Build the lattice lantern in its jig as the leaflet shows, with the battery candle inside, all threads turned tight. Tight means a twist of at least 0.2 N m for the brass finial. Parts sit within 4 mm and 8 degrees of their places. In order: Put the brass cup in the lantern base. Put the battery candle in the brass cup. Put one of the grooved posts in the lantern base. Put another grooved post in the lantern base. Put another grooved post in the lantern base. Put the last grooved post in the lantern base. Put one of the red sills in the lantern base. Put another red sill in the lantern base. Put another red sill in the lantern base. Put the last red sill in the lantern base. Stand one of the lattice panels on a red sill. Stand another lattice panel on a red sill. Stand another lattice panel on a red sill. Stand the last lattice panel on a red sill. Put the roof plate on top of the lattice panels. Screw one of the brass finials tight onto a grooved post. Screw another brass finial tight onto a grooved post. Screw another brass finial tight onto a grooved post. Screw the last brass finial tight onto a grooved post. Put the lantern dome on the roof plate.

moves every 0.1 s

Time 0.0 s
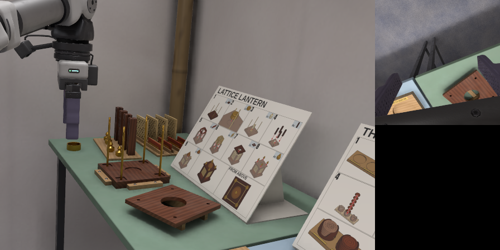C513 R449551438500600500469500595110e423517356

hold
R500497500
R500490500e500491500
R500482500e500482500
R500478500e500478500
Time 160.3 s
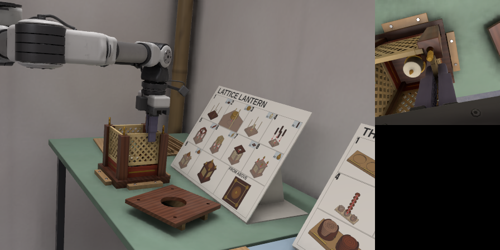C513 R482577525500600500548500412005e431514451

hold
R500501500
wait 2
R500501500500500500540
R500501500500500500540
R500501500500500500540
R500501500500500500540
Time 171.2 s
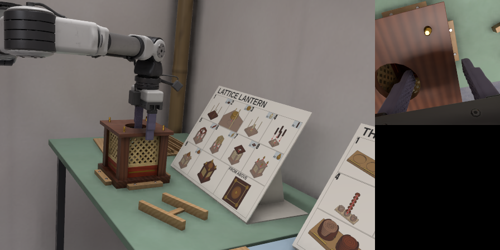C513 R477573523499600500548501413068e427509449

R500486500
R498476503500497500500
R495469513500489500500
R490472526500479500500
R484484539500469500500
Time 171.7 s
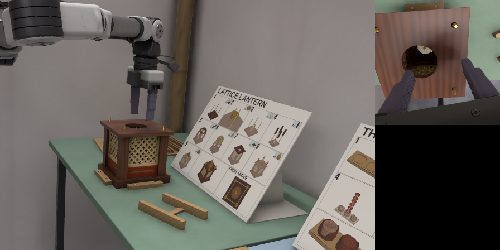C513 R473560531500600500567500426068e429503452

R481496548500462500500
R480502551500460500500
R480504551501460500500
R480505551501460500500
R480507550500460500500
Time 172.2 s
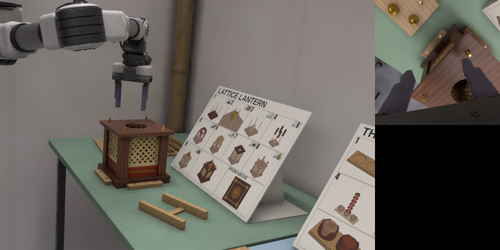C513 R462561559500600500600500492068e446504468

R480513549500461500500
R483523542501466500500
R488537530501476500500e519524526
R492547518501486500500e512528517
R496551508e507528509
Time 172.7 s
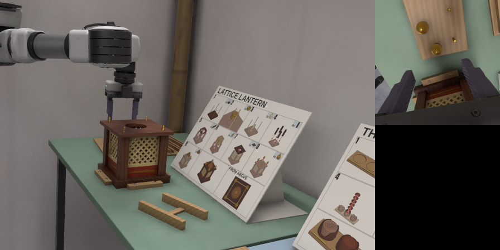C513 R455580575500600500592500539068e458514486

R499546502500499500500e504525503
R499535500e502517502
R500523499
R501509500
hold
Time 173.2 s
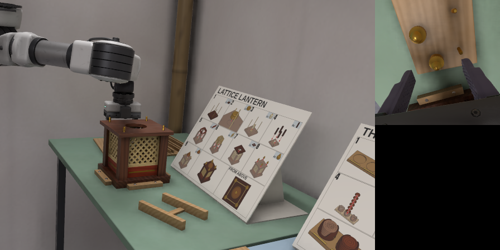C513 R455593576500600500592500539068e459522487

hold
hold
R499511498500500500474
R499522496
R500524498
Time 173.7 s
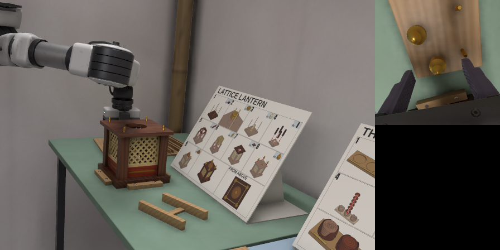C513 R454599575500600500592500538068e459524487

R500521499
R499513500
hold
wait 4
R500500500500500500477
hold
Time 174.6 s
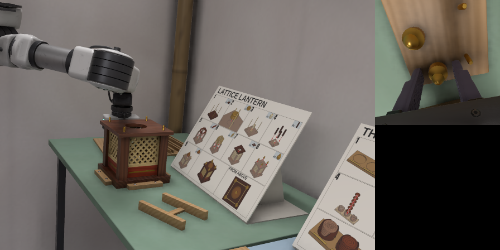C513 R454604575500600500592500538042e459527487

hold
hold
hold
hold
R501494500
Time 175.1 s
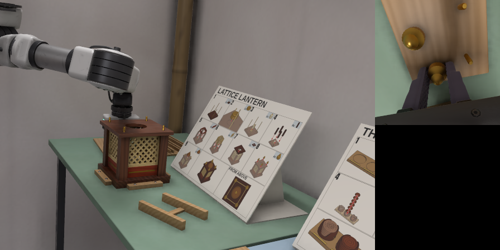C513 R454604575500600500592500538025e459527487

R501484500
R500472500
R500460500
R502453497500498500500
R504451494500495500500e495479492
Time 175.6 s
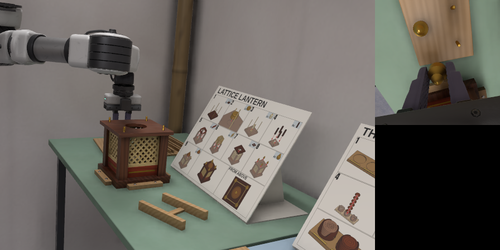C513 R455584574500600500591500541025e458518485

R510453488500488500500
R516458480500479501500
R521464472500471500500
R524471467500465500500
R526476465500462500500
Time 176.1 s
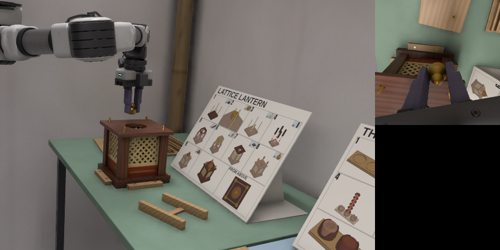C513 R465564560500600501561500579025e451510473

R528478464500461500500
R528478464500461500500
R527478464499461500500e486504483
R527478464499460499500e485491486
R527479464500460499500e484485487
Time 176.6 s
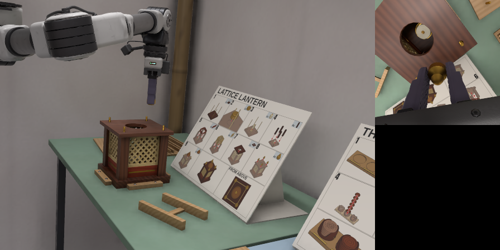C513 R479553543500600500499500600025e442509462

R526488466500463500500e488495489
R523503469500466500500
R517514477500474500500
R509519488500486500500
R503515497
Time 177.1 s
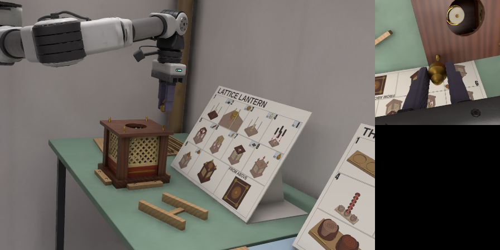C513 R490556529499600501449499586025e438512458

R500507500
hold
hold
R500500500
R500504500
R500510500500499499500
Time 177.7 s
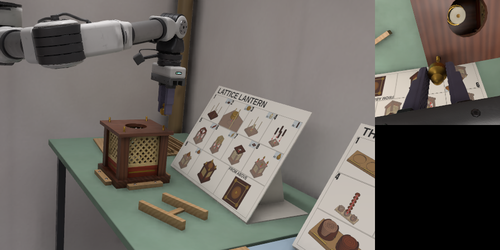C513 R490557529500600500449499586025e438513457

R500514501
R500516501
R500514501499500500500
R500510500
R500506500
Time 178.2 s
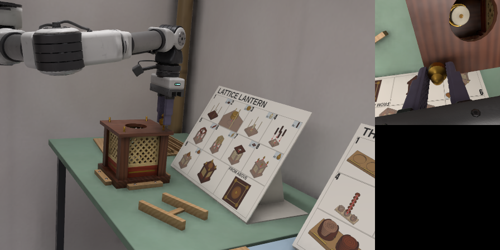C513 R490565529500600500448501586025e438517457

hold
hold
hold
R500502500
R500505500
R500505500
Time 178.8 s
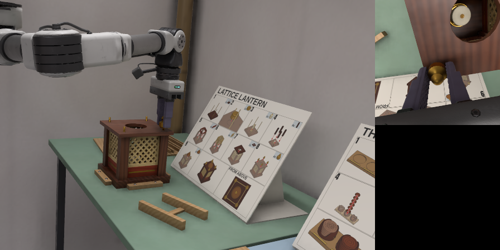C513 R490566529500600500448501586025e438518457

R500503500500504500500
R500501500500524500500
R500501500500546500500
R500501500500557500500
R500501500500559500500
